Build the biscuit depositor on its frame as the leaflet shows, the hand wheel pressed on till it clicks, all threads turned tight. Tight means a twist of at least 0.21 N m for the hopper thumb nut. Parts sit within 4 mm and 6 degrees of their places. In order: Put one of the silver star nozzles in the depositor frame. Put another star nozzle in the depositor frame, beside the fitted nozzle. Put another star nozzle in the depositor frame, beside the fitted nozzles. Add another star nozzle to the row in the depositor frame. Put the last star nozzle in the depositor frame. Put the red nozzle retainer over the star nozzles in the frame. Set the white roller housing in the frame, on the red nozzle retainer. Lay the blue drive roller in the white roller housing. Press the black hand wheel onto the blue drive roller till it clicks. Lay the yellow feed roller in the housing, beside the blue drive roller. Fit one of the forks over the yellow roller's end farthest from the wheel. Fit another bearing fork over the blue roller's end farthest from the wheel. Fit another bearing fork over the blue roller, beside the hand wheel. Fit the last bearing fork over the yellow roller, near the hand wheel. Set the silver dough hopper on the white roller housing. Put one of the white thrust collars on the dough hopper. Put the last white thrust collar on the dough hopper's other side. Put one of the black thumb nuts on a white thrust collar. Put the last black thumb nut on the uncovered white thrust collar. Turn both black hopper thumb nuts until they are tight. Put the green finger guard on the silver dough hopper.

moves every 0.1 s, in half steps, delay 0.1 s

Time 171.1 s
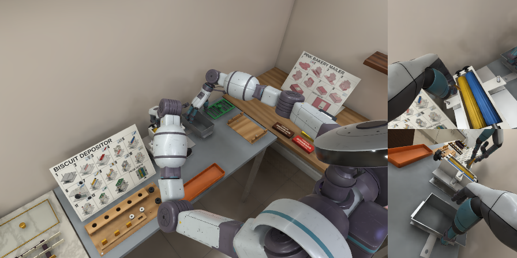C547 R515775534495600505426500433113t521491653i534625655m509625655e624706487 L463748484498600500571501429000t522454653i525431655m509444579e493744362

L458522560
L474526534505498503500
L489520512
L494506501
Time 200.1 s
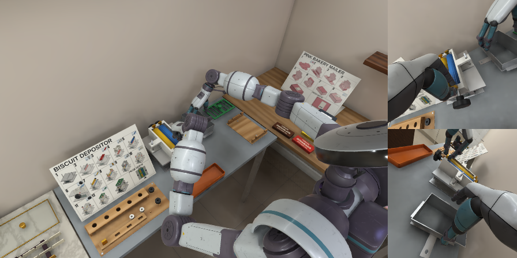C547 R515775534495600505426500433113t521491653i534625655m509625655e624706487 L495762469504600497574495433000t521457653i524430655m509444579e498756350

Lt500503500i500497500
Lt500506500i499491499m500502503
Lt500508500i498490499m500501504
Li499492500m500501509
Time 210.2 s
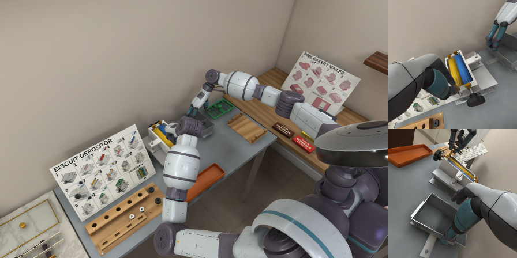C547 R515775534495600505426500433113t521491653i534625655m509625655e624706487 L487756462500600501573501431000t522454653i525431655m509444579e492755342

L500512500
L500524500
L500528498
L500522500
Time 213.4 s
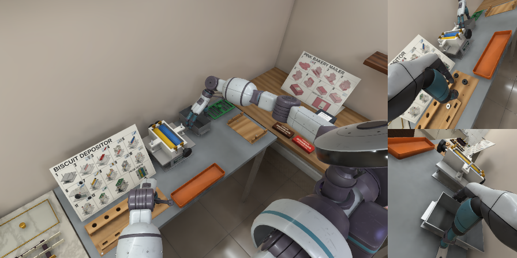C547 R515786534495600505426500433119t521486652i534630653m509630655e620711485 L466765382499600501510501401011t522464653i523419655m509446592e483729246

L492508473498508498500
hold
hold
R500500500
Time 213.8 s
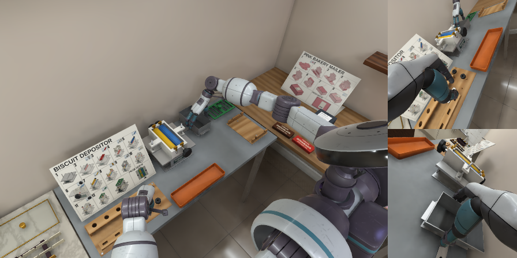C547 R515787534495600505426500433119t522488652i533629653m509630655e620711485 L465766379500600500506500400011t522464653i523419655m509446592e483726242

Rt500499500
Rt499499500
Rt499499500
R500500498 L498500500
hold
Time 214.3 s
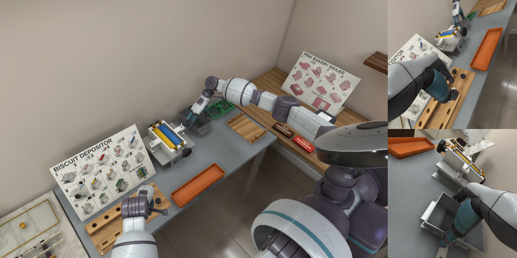C547 R515786534495600505426500433119t522486652i533629653m509630655e620711485 L465766379500600500507500400011t522464653i523419655m509446592e483726243

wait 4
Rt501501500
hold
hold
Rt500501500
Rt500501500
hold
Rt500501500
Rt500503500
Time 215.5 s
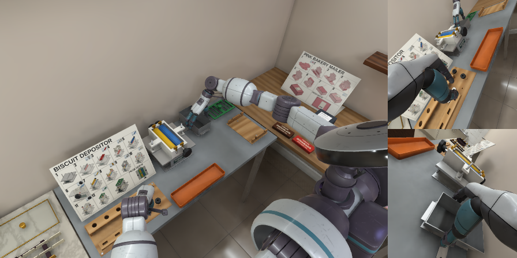C547 R515786533495600505426500433119t522488651i533629653m509630655e621711485 L464766379500600500507500400011t522464653i523419655m509446592e483726243

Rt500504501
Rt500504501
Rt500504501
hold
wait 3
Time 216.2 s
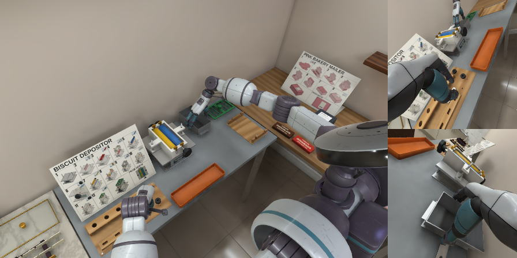C547 R515786533495600505426500433119t523490653i533629653m509630655e621711485 L464766379500600500507500400011t522464653i523419655m509446592e483726243

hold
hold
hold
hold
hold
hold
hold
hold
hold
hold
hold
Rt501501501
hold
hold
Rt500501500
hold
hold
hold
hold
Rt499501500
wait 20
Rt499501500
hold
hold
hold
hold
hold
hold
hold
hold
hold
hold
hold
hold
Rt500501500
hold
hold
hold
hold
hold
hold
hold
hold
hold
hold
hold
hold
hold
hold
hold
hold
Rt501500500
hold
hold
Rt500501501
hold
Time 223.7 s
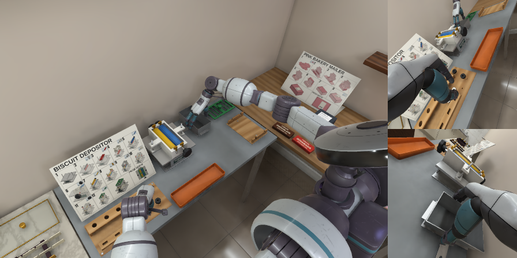C547 R515786533495600505426500433118t523491652i533629653m509630655e621711485 L464766379500600500507500400011t522464653i523419655m509446592e483726243

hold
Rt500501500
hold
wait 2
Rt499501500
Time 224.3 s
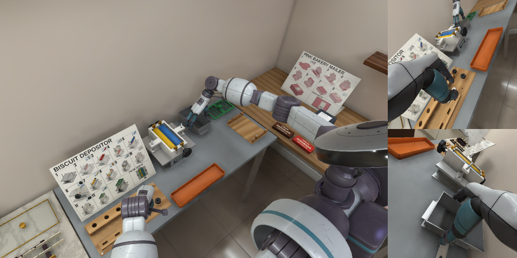C547 R515786533495600505426500433118t522491652i533629653m509630655e621711485 L464766379500600500507500400011t522464653i523419655m509446592e483726243

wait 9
R500474500
R496450503502500502500
R484444518509502509500e516472512
R476468530516502514500t500496500
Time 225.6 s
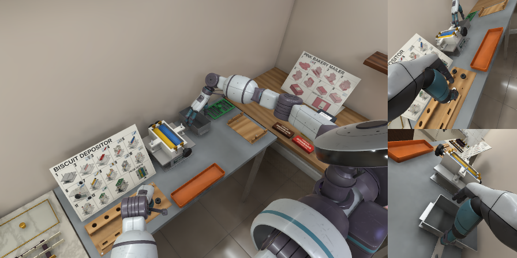C547 R514780534494600507426500433118t522492652i533629653m509630655e623709486 L464766379500600500507500400011t522464653i523419655m509446592e483726243

R479506527514500510500t500495500
R488540516507500505500
R495550507503500504500
R498538502
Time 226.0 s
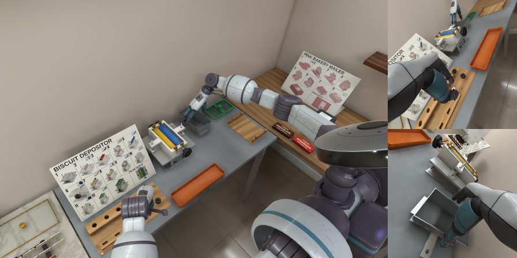C547 R510784539487598514425500434119t522487652i534629653m509630655e621710485 L464766379500600500507500400011t522464653i523419655m509446592e483726243

R502520500
hold
R500500500
hold
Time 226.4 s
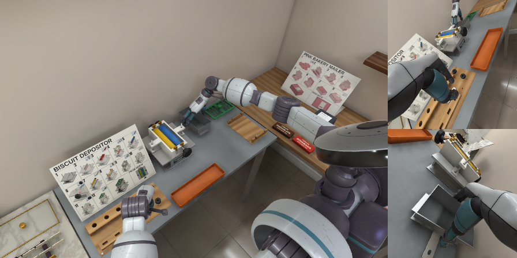C547 R511786539487598515425500434119t522487652i534630653m509630655e620712485 L464766379500600500507500400011t522464653i523419655m509446592e483726243

Rt500501500i500494501m500498499
Rt500504501i500491501m500495500
Rt500505501i500497501m500495500
Rt500507501m500494500
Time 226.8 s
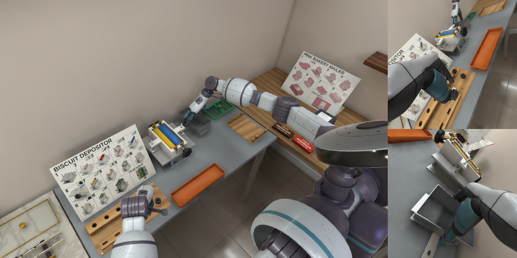C547 R510787539487598515425500434116t522489652i534624654m509627654e620712484 L464766379500600500507500400011t522464653i523419655m509446592e483726243

Rt500502501m500495500
Rm500495500
Rm500495500
Rt500508502i500495501m500497500
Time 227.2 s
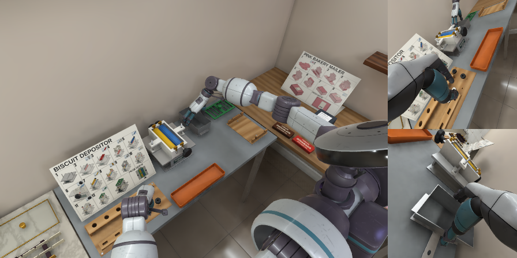C547 R511786539487598515425500434115t522489653i534627654m509621654e620712485 L464766379500600500507500400011t522464653i523419655m509446592e483726243

Rt500526504i499487503m500490500
Rt501543504i499480504m500482500
Rt501547502i499477504m499478499
hold
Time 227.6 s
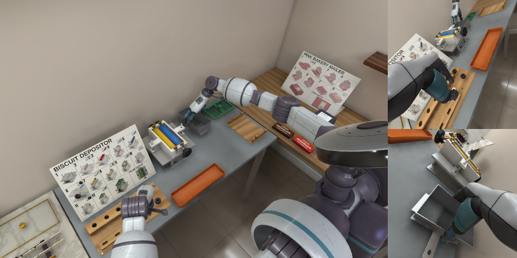C547 R511786539487598515425500434109t521494654i533625655m509620654e620712485 L465766379500600500507500400011t522464653i523419655m509446592e483726243

R498496500 L500500500
R498474500
R498444500
R500408500e525458519
R504390497e525448521
